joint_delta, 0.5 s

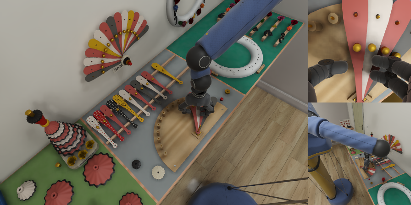R joints 72 41 -116 109 -60 -24 -66, 548 -229 790, -3 -2 -100, -76 -65 4, 40, tips 0 -32 159, 15 30 160, -15 31 161. Torso joints 915. Base. Camera 377 166 1590, 40 -32 -86, -72 -69 -8

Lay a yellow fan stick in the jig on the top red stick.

R553509504505478542401499t500499500i500499500m500500500 B500500500
